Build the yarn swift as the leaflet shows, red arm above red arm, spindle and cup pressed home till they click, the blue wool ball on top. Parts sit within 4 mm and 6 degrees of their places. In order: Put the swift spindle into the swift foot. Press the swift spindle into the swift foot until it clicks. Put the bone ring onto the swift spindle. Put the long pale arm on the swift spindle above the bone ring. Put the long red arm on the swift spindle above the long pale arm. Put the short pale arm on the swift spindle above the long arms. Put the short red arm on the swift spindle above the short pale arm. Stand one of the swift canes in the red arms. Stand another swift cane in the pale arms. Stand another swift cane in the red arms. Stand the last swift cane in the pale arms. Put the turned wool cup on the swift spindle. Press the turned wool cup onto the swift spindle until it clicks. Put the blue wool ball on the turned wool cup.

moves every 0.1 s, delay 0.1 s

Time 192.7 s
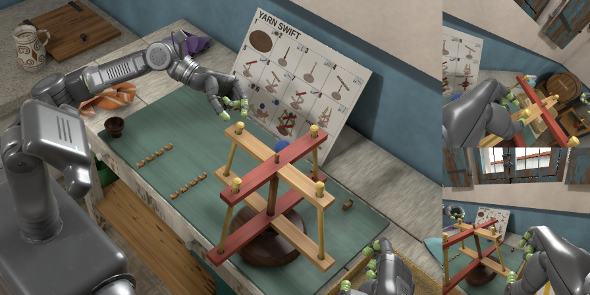C546 R560697371461571559558469575034t515513610i515580610m507543574r490540566l479539560e511686271 L509698472535535413409493460015t515474624i515432626m506457574r490460566l478461560e398715501

L492476518
hold
hold
L499499500
hold
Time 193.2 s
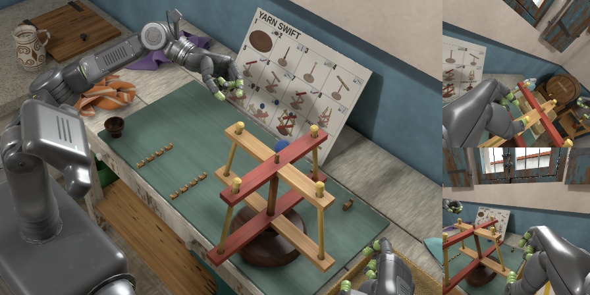C546 R560697371461571559558469575034t515513610i515580610m507543574r490540566l479539560e511686271 L507691477535535413409492460015t515474624i515432626m506457574r490460566l478461560e399711501

Lt500501501i500498501
Lt500509502i500489502m499499511
Lt500522502i501477502m499487534
Lt500532499i504470499m498456548
Lt501529497i508474496m500442538
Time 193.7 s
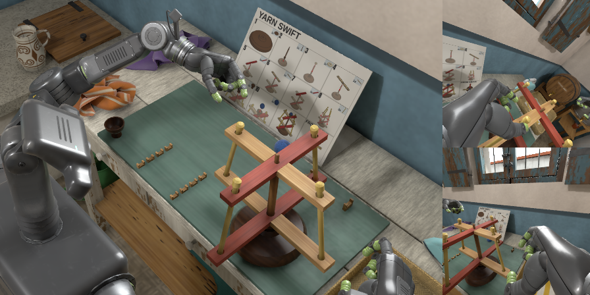C546 R560697371461571559558469575034t515513610i515580610m507543574r490540566l479539560e511686271 L507691477535535413409492460040t514488627i516415628m505452598r490460566l478461560e399711501

Lm501456517
Lm502474502
hold
hold
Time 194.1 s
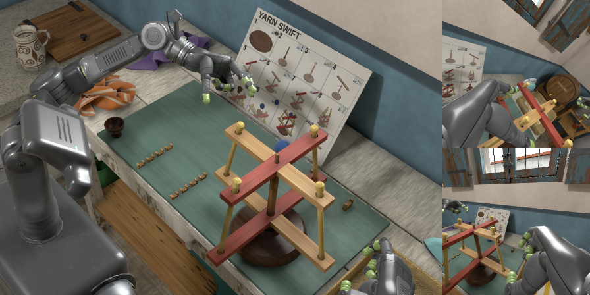C546 R560697371461571559558469575034t515513610i515580610m507543574r490540566l479539560e511686271 L507691477535535413409492460096t515511623i523399626m506397626r490460566l478461560e399711501

L483510511506499503500t500495501i501502500m500508500
L467522520512498506500t500490501i501508500m500511500
L457528526515497508500t499486501i501508499m500511500
L457528525515498508500t499494500m500504499e460493499
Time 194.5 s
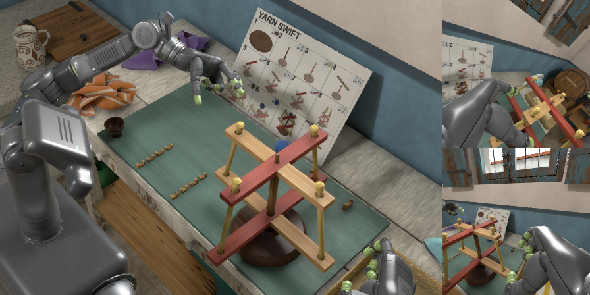C546 R560697371461571559558469575034t515513610i515580610m507543574r490540566l479539560e512686271 L499697482535545418410492458085t516504624i524405627m506404626r490460566l478461560e393710502

L458528525516498508500t500495500i500499499m500505500
L459528524516498508500t500499500i500499500m500501500
L460528524516498508500t500491500i499504500m500504500r500500499l501500499
L459528524515498508500t500499500i500502500m500501500r499500500l501500500
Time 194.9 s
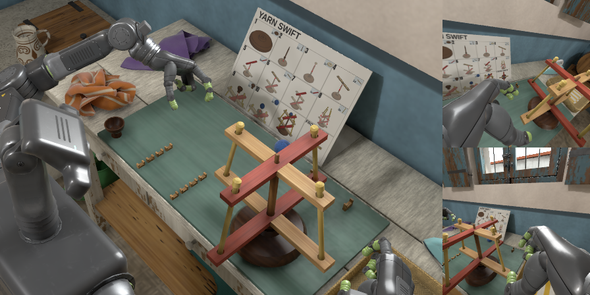C546 R560697371461571559558469575034t515513610i515580610m507543574r490540566l479539560e511685271 L482709493531565431412491453076t515498624i524407625m506408625r490460566l478461560e377708501

L459529524515498508500t500493500i500503500m500504500
L460528524515498508500t500503500i501500500m500501500
L459529524516498508500m500499500
L460528524516498508500m500499500r501500500
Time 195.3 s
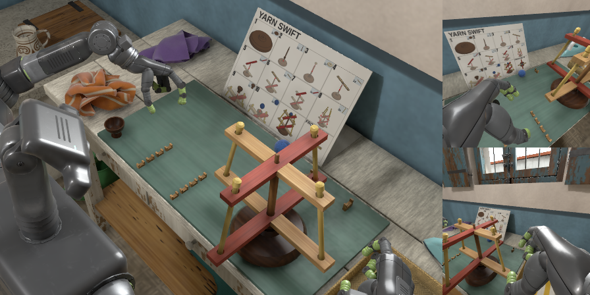C546 R560697371461571559558469575034t515513610i515580610m507543574r490540566l479539560e511685271 L465722503525582448415493448069t515494625i524410625m506411625r489460566l479461560e362707497

L461529524515498508500i499500500m500499500
L461529524515498508500
L460530523515497508500
L460530523516497508500
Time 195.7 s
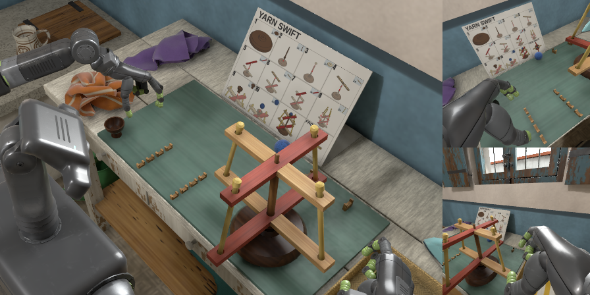C546 R560697371461571559558469575034t515513610i515580610m507543574r490540566l479539560e511685271 L448734513516593467417495444072t515497625i523410625m506410625r490460566l479461560e350704491

L461530523516498508500
L460530524515498508500
L460530524515498508500
L463528522515498508500
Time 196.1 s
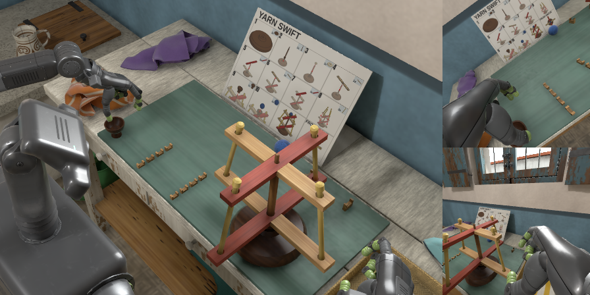C546 R560697371461571559558469575034t515513610i515580610m507543574r490540566l479539560e511685271 L432747523506599489420498440072t515497625i523410625m506410625r490460566l479461560e339700483

L477518514510498505500
L491507506504499502500
hold
hold
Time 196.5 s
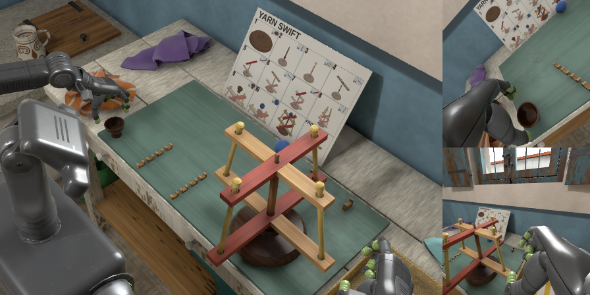C546 R560697371461571559558469575034t515513610i515580610m507543574r490540566l479539560e511685271 L423753528500600500421500439072t515497625i523410625m506410625r490460566l479461560e334696479

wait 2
L502500500
hold
L502500501
hold
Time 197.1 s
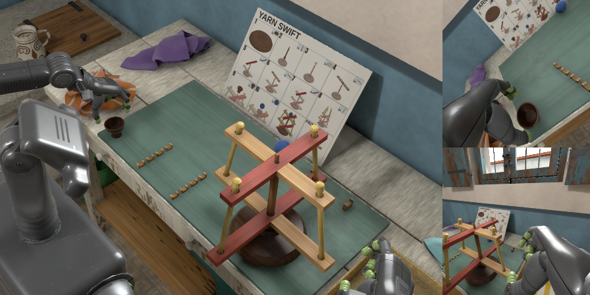C546 R560697371461571559558469575034t515513610i515580610m507543574r490540566l479539560e511685271 L424753528500600500421500439072t515497625i523410625m506410625r490460566l479461560e334696479

hold
hold
L500507500
L500515499
L501516499
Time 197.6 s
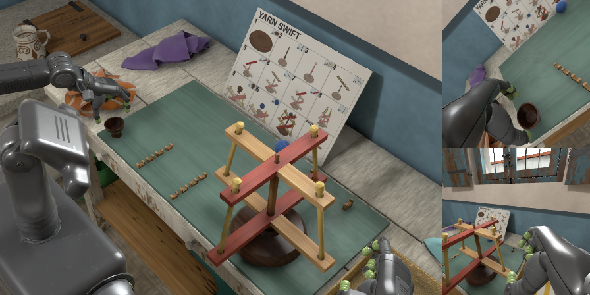C546 R560697371461571559558469575034t515513610i515580610m507543574r490540566l479539560e511685271 L424754528500600500421500439072t515497625i523410625m506410625r490460566l479461560e335697479

L501512500
L501510501
L500510501
L500509500
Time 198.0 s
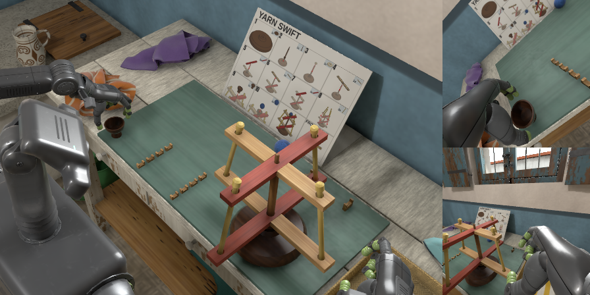C546 R560697371461571559558469575034t515513610i515580610m507543574r490540566l479539560e511685271 L424760528500600500421500439072t515497625i523410625m506410625r490460566l479461560e335697480

L500508500
L500505500
hold
L501500501
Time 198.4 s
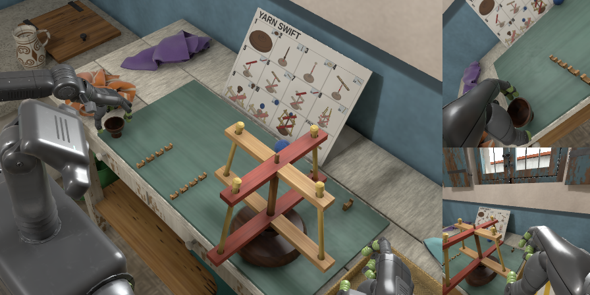C546 R560697371461571559558469575034t515513610i515580610m507543574r490540566l479539560e511685271 L424763528500600500421500439072t515497625i523410625m506410625r490460566l479461560e335698480

Lt500498500i500503500m500503500
Lt500496500i500505500m500505500
Lt500496500m500505500
Lt500496500i500505500m500505500
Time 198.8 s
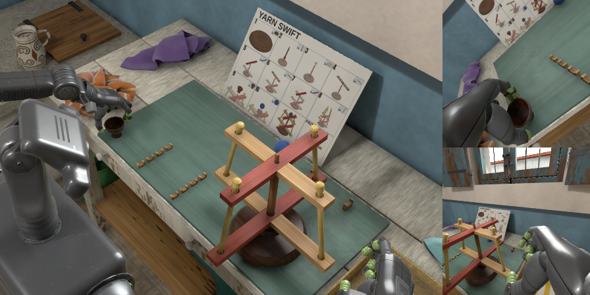C546 R560697371461571559558469575034t515513610i515580610m507543574r490540566l479539560e511685271 L424763528500600500421500439066t515494625i523414625m506413625r490460566l479461560e336698480

L500500500t500496500i500505500m500505500
Lt500496500i500505500m500505500
Lt500496500i501505500m500505500
Lt500496500i500505500m500505500
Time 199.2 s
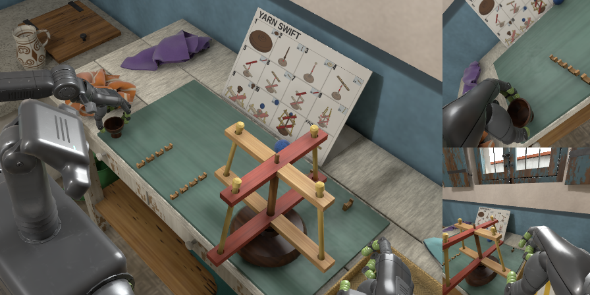C546 R560697371461571559558469575034t515513610i515580610m507543574r490540566l479539560e511685271 L424763528500600500421500439056t515490625i523419625m506419625r490460566l479461560e336698480

Lt500501500i500505500m500505500
Lt500493500i500502500m500503500r500500499l500500499
Lt501484498i500505499m500505498r500500497l500500497
Lt501476497i499507499m500507498
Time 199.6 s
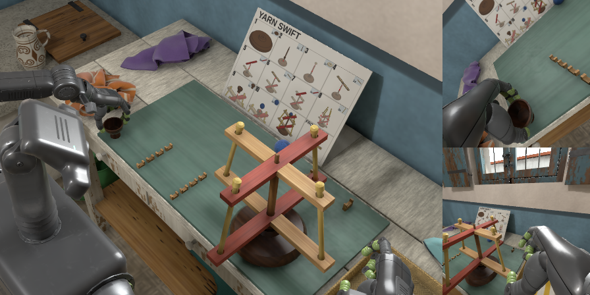C546 R560697371461571559558469575034t515513610i515580610m507543574r490540566l479539560e511685271 L424763528500600500421500439053t515490625i524422626m506422626r490460566l479461559e336698480

Lt501479497i499509499m500508498r500500497
Lt501479497i499512499m500512498r500500497l501500498
Li499512498m500512497l501499498
Lr500500497l501499498
Lr499500497l500500498
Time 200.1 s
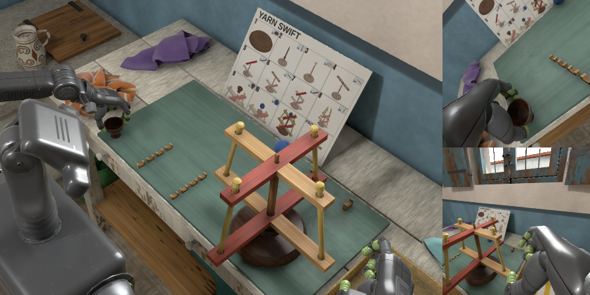C546 R560697371461571559558469575034t515513610i515580610m507543574r490540566l479539560e511685271 L424763528500600500421500439051t515488624i524422625m506422625r491460561l479460555e336698480

hold
L501492501r500499497l500500498
L501479501
L501467500
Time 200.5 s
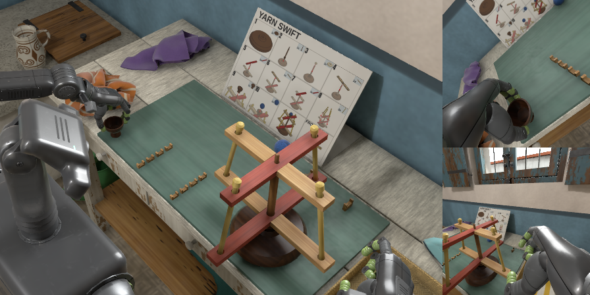C546 R560697371461571559558469575034t515513610i515580610m507543574r490540566l479539560e511685271 L424762528500600500421500439051t515488624i524422625m506422625r490460558l479460553e336698480

L503462498r499499499l500499499
L508458494
L515454488499502500500
L522452483t502478497r500498499l500499499
